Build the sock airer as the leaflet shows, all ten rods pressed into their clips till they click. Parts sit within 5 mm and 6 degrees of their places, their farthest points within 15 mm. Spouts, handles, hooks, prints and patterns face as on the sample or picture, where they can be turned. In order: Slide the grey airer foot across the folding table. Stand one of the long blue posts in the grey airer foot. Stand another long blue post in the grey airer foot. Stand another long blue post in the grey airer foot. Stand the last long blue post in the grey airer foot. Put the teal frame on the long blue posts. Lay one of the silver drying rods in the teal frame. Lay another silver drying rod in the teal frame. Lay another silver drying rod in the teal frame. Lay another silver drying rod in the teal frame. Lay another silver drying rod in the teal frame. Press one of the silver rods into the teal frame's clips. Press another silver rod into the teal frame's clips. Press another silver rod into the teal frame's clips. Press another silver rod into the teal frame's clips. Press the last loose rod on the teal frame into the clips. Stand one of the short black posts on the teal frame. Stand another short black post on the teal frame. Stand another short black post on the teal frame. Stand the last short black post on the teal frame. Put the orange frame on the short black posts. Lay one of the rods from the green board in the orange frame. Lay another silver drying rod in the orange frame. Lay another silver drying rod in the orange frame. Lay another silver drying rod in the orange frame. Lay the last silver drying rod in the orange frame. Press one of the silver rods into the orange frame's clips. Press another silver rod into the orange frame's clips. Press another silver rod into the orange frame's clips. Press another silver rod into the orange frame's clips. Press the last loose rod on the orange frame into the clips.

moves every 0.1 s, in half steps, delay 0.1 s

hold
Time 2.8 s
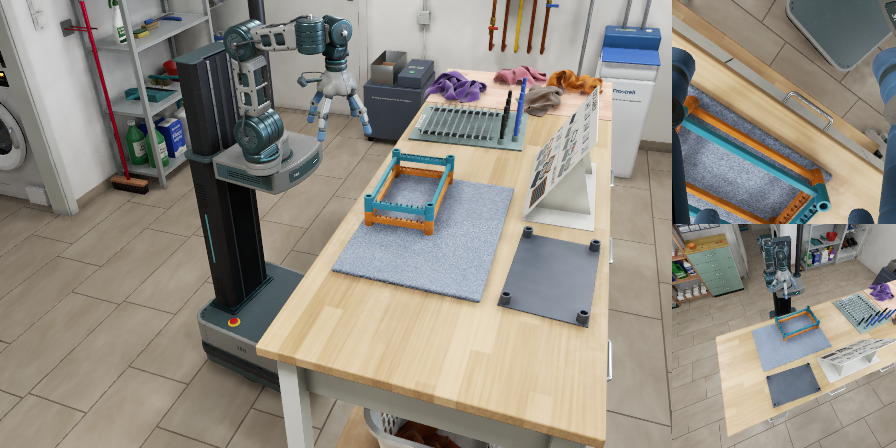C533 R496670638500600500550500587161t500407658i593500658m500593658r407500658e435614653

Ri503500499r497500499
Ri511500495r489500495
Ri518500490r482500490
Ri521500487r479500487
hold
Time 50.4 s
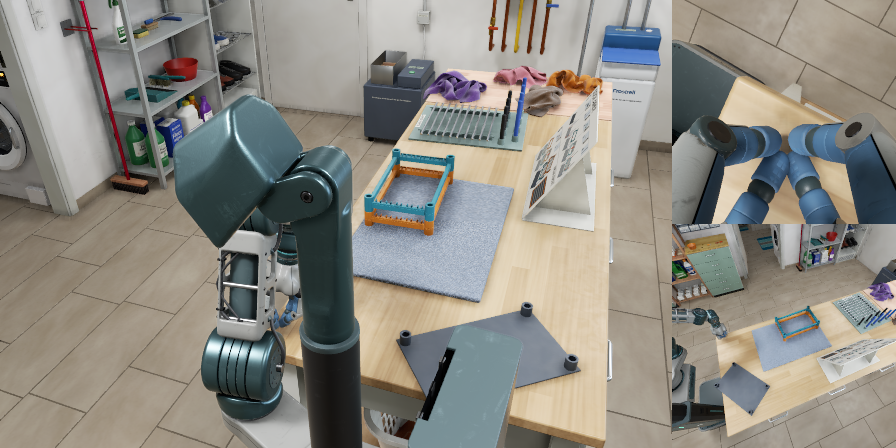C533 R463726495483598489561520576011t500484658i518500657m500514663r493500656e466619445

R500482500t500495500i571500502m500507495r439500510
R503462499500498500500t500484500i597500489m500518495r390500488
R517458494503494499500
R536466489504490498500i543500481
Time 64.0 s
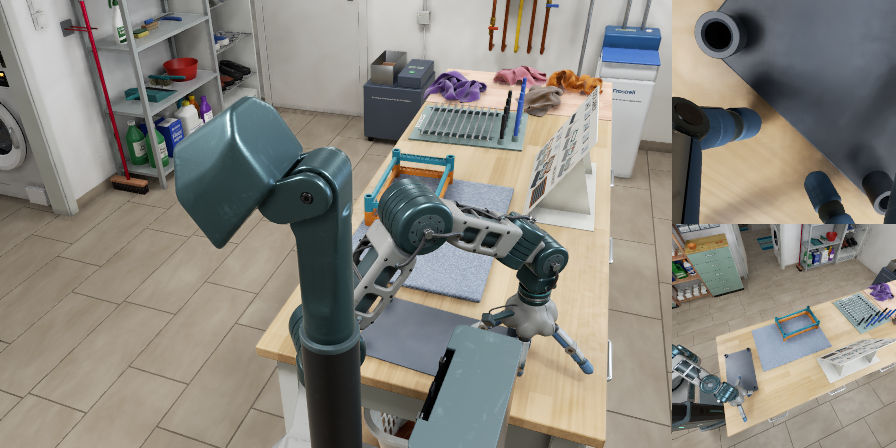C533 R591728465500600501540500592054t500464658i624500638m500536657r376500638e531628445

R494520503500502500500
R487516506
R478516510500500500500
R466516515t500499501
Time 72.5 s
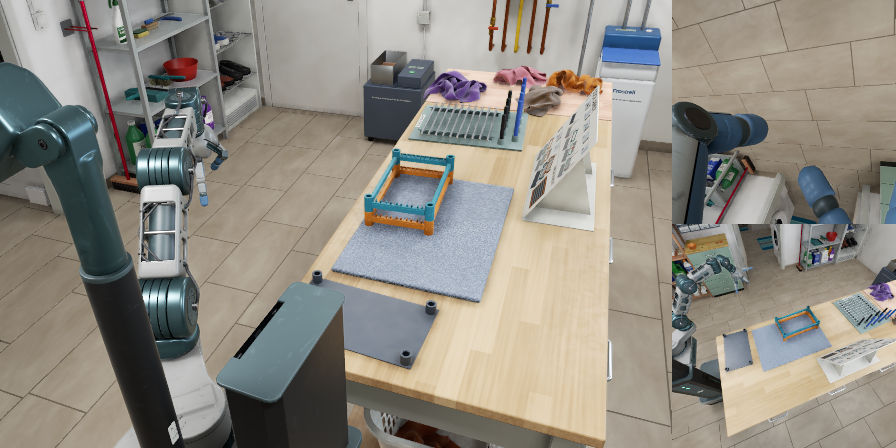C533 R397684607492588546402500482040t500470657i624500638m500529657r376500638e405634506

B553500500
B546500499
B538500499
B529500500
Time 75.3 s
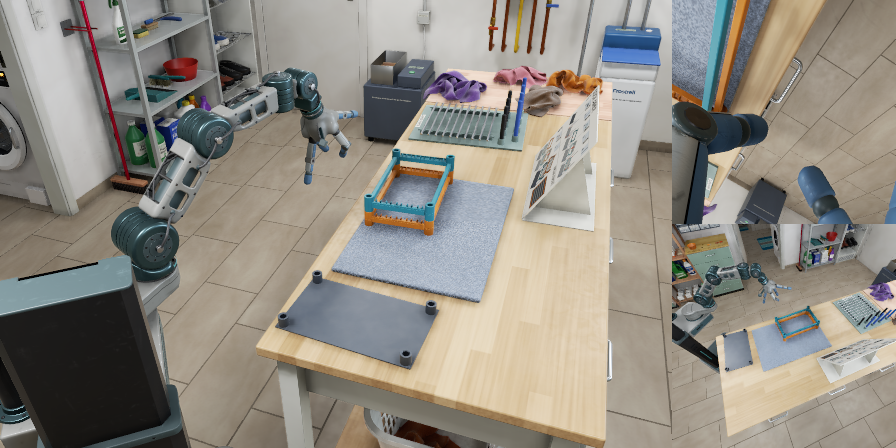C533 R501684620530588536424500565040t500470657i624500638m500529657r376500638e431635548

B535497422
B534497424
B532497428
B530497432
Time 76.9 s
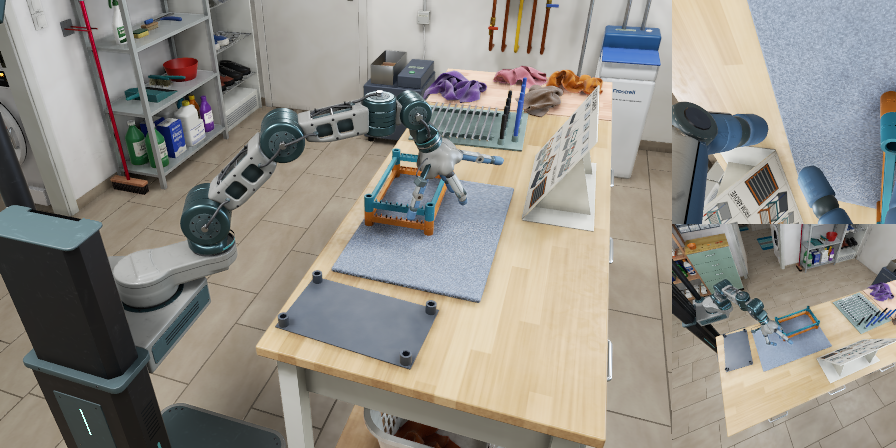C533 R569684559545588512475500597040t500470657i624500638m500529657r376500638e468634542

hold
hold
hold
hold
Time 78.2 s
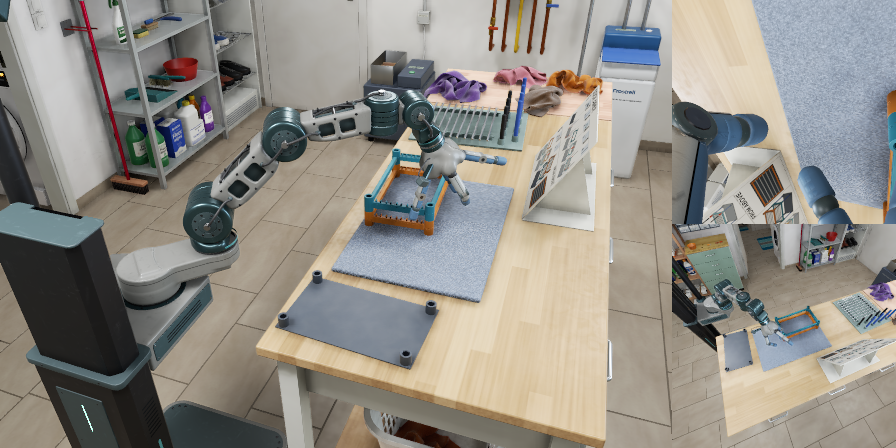C533 R571684560546588511477500597040t500470657i624500638m500529657r376500638e471634545

B534501507
B539501507
B544501505
B549501503
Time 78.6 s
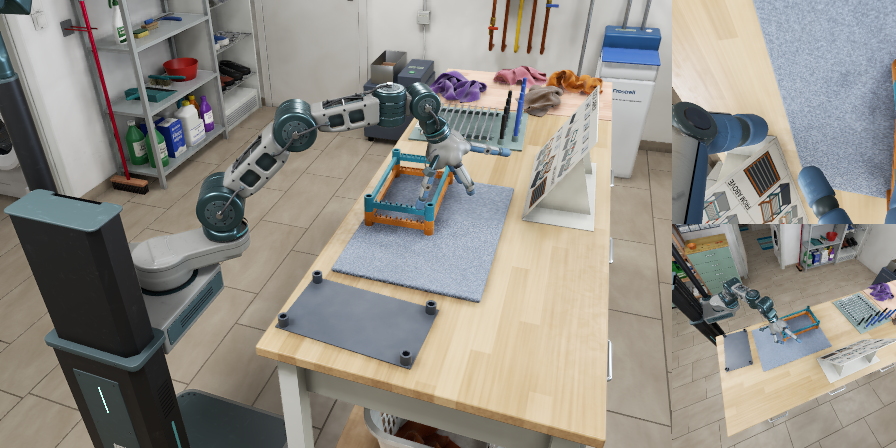C533 R577684575546588511477500597040t500470657i624500638m500529657r376500638e477634561

B554501503
B558502502
B562502501
B565502499
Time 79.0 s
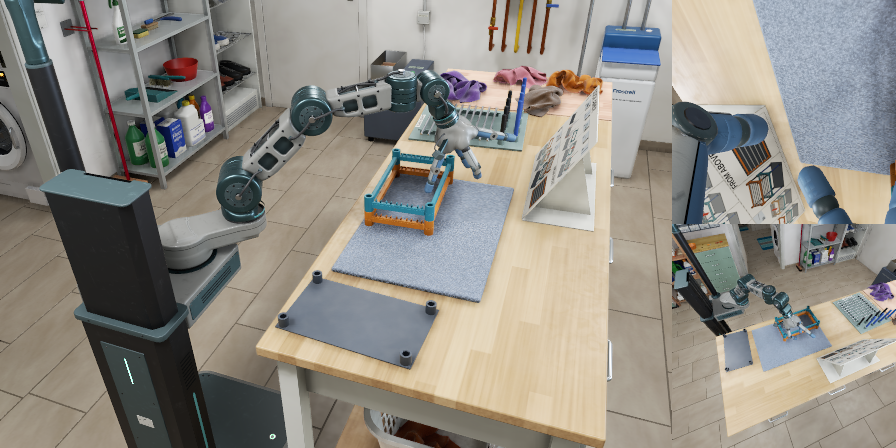C533 R585684598546588511477500597040t500470657i624500638m500529657r376500638e486634585

B568501496
B570501495
B571501495
B572501496
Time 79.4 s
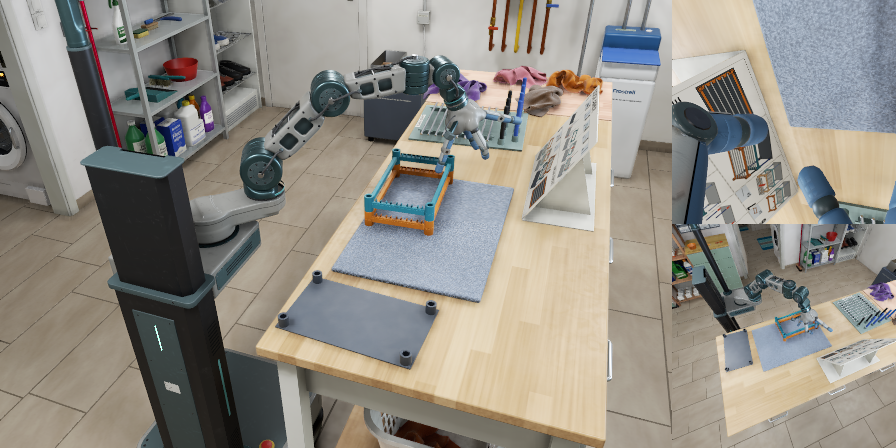C533 R596684625546588511477500597040t500470657i624500638m500529657r376500638e497634613

B573501495
B573500494
B571500494
B570500495
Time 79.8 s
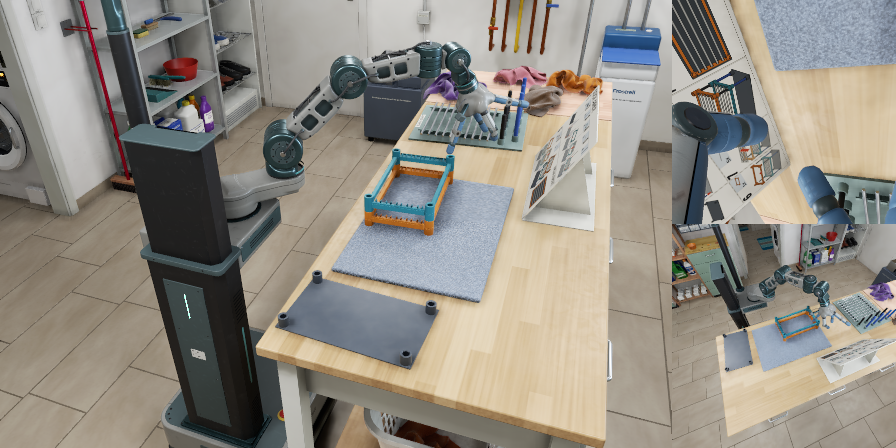C533 R609684652546588510478500598040t500470657i624500638m500529657r376500638e509634641

B568500497
B566500496
B563500497
B559500497
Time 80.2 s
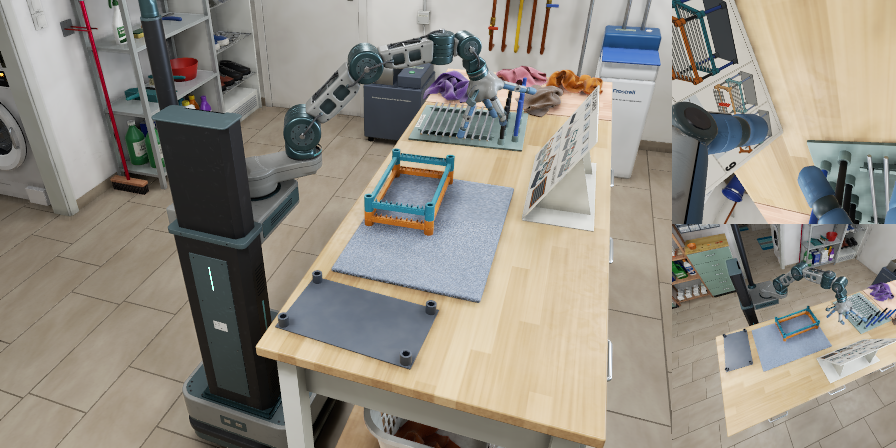C533 R620684678546588510479500598040t500470657i624500638m500529657r376500638e520635668

B555500497
B551500497
B546500498
B540500498
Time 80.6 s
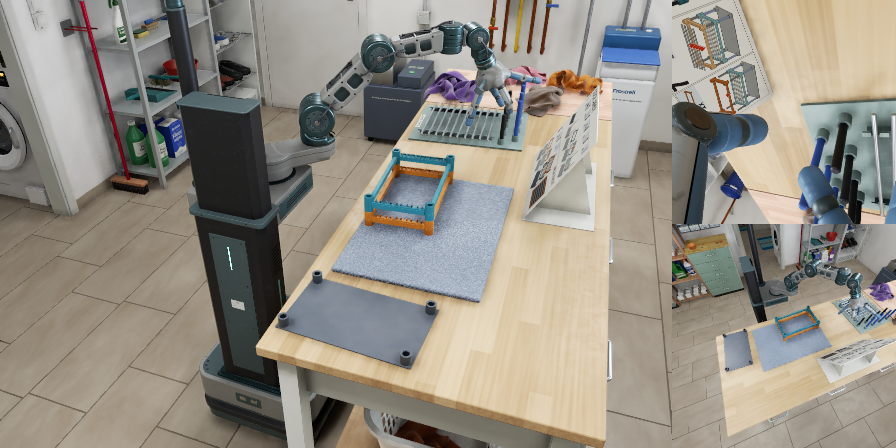C533 R629684699546588509480500598040t500470657i624500638m500529657r376500638e529635688

B535500498
B529500499
B523500499
B517500500
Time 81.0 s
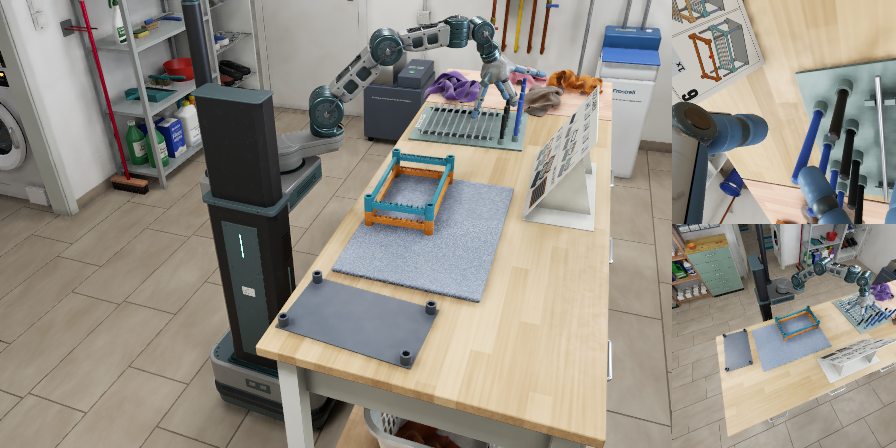C533 R635684711546588509480500598040t500470657i624500638m500529657r376500638e534635700

B511500500
hold
hold
hold
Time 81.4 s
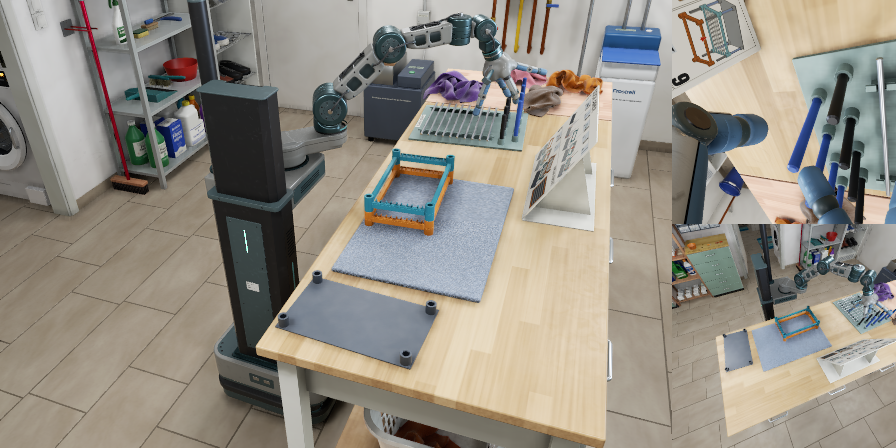C533 R637684714546588509481500598040t500470657i624500638m500529657r376500638e535635702

hold
hold
hold
hold
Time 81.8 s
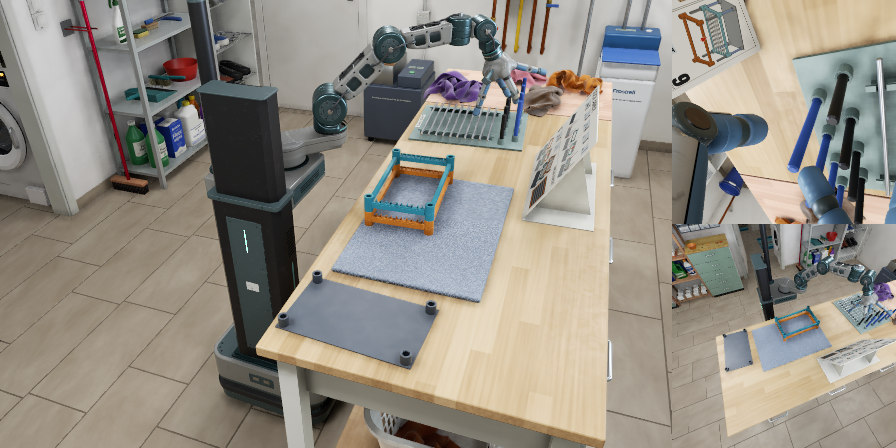C533 R637684714546588509481500598040t500470657i624500638m500529657r376500638e535634702

R505504515500508500500
R510508531499516497500
R515514550500522496500
R517514556499524493500
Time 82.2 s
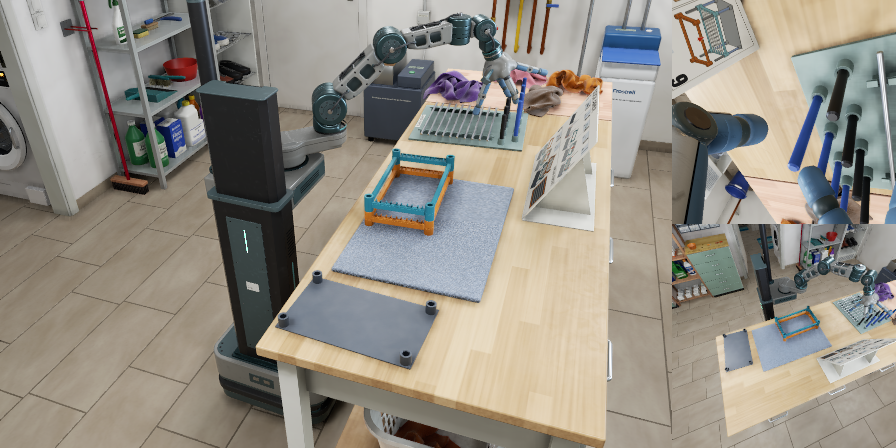C533 R638685718547588506488500599040t500470657i624500638m500529657r376500638e536637708

R516514548499524493500
R512510539501520494500
R507506520
R503502506498504499500
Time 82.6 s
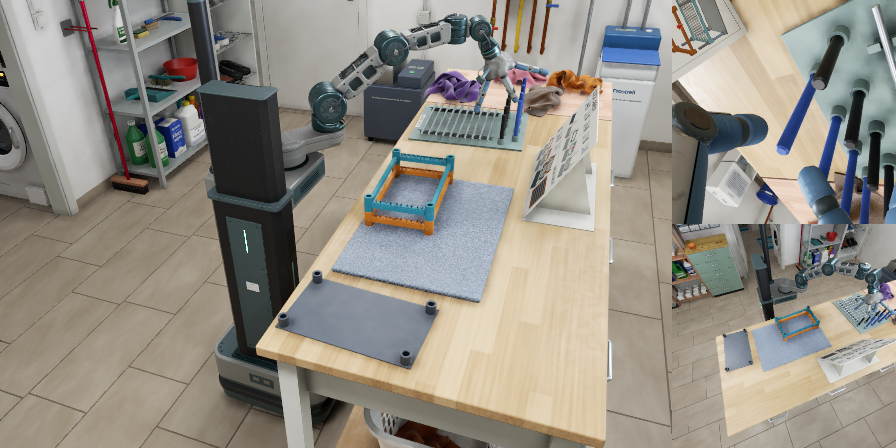C533 R642688727551586499503499600040t500470657i624500638m500529657r376500638e538642716

R501498498
hold
hold
R506518501t500505500m500496500
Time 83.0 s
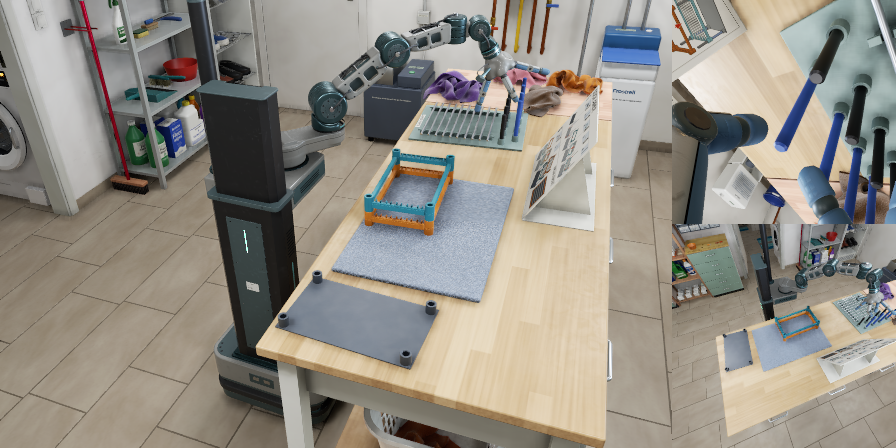C533 R642688727551586498504500600040t500470657i624500638m500529657r376500638e539643717

R513536505
R519548506t500505500m500496500
R520546505t500505500m500496500
R519548504t500505500m500496500
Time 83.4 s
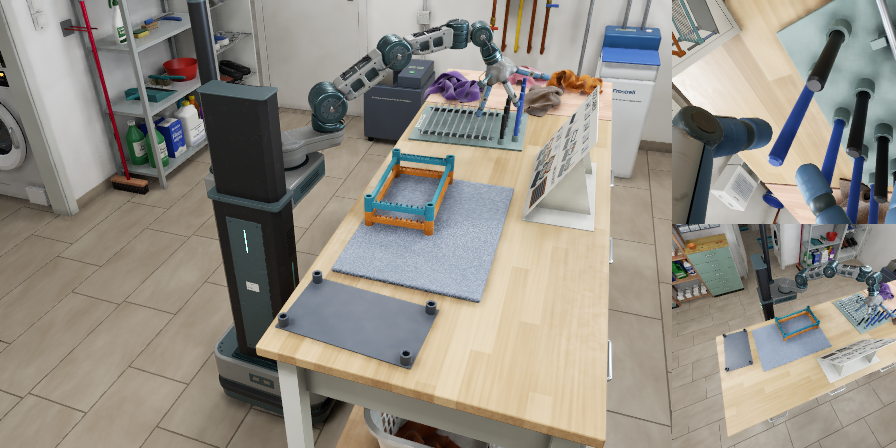C533 R645695728551586498504500600031t500476657i624500638m500525657r376500638e542647717

R517546503501500498500t500505500m500496500
R511540504t500505500m500496500
R508532502t500505500m500496500
R504518500t500505500m500496500
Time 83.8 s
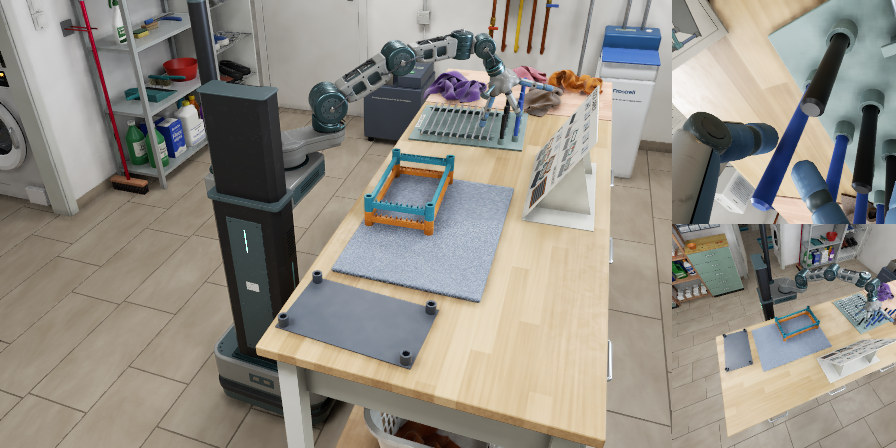C533 R648704729552586498504500600019t500482657i624500638m500520657r376500638e544651717

Rt500505500m500496500
R500500500t500505500m500496500
Rt500505500m500496500
Rt500513492i497500502m500480489r501500501
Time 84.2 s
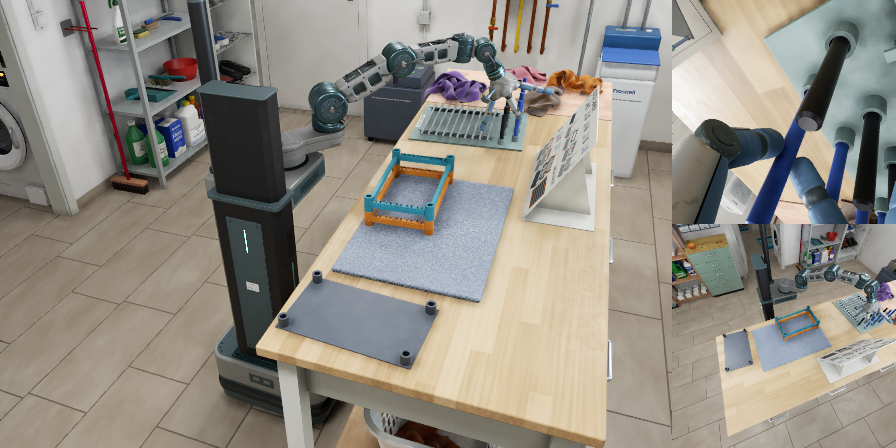C533 R648706729552586498504500600011t500487658i624500638m500517658r376500638e544651717

Rt500525481i494500505m500462471r504500504
Rt500533471i493500506m500452453r507500506
R500490500t500532474i493500505m500453455r507500506
R500472500i493500505r507500505
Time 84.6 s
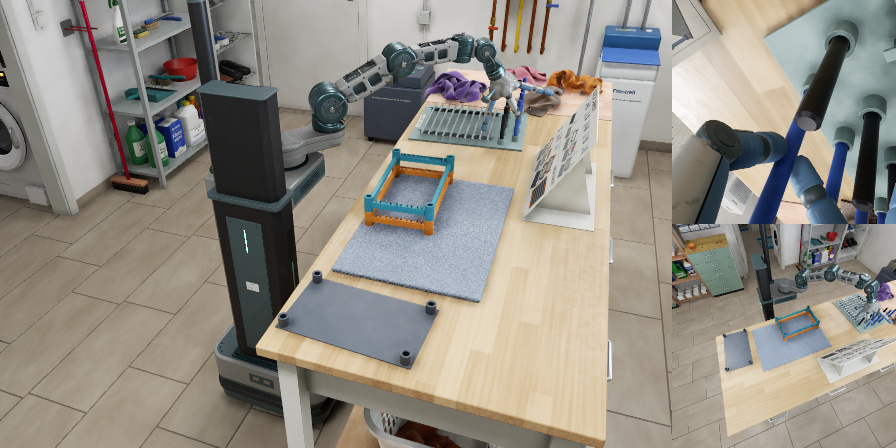C533 R648706729552586498504500600006t500490656i618500643m500515656r381500642e544651717

R497458498i493500505r507500505
R492452493502502501500i493500505r507500505
R485454478502504501500i493500505r507500505
R476464454502508501500i493500504m500453455r507500505
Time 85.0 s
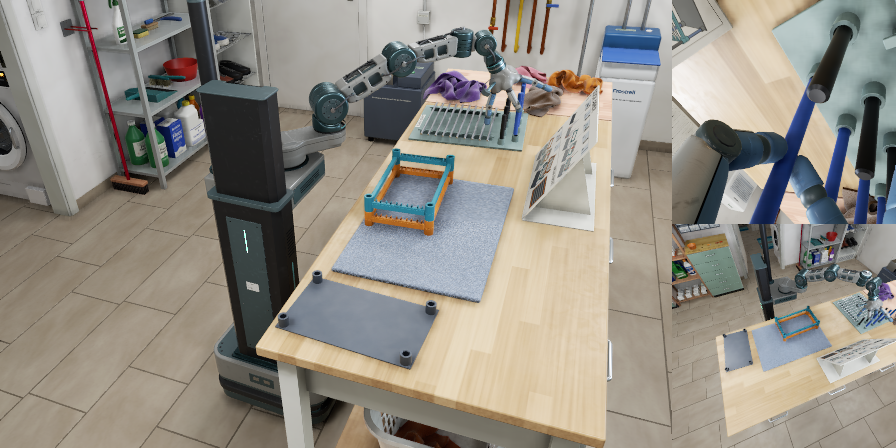C533 R647697728551586498505499600006t500490656i610500649m500515656r389500649e543649716

R463476431503510499500i493500504r506500504
R455484412503512499500i492500504r503500502
R453486402502512501500i493500504
R452488399502512501500
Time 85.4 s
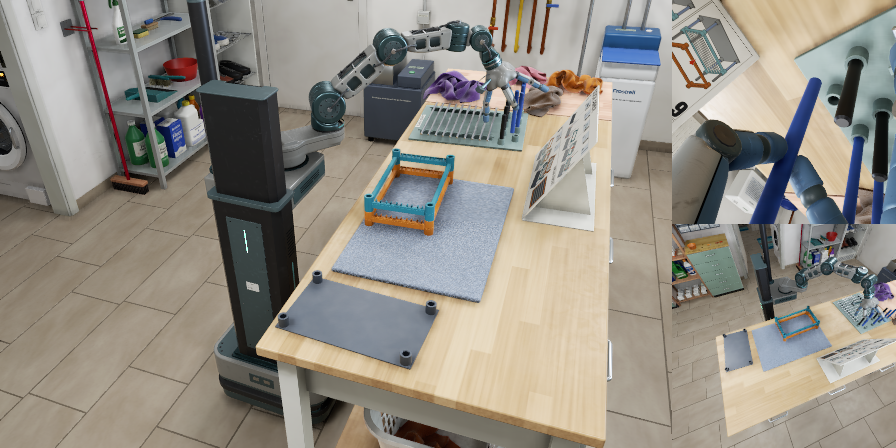C533 R639693713552585496512497599006t500490656i601500654m500515657r395500653e532634709

R452490399502514501500
R450488398501514503500
R452488399501514503500
R452488399499514502500
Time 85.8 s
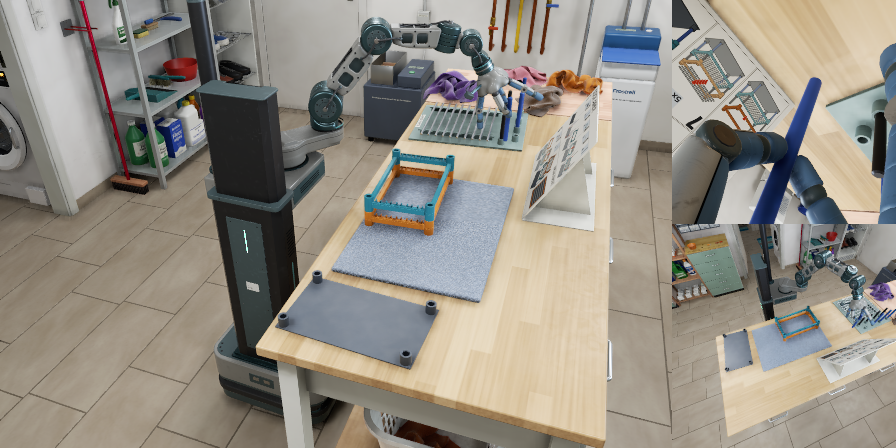C533 R628690692551586492522496598006t500490656i598500656m500515656r395500653e523626702

R452488399500514500500
R452488399500514500500
R453490397499514502500
R453490400499514502500
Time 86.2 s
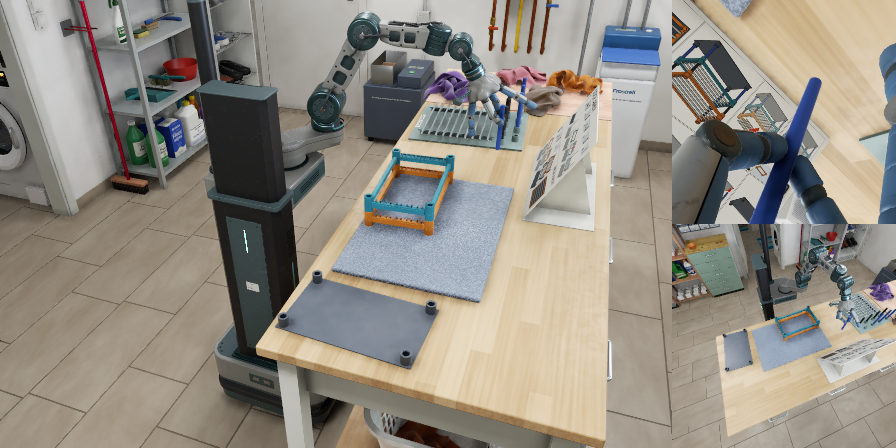C533 R618688670550585487532496595006t500490656i598500656m500515656r395500653e515621695

R453488400499514502500
R453488397499514502500t500531476m500453454r499500499
R452490399499514502500
R452490399499516502500
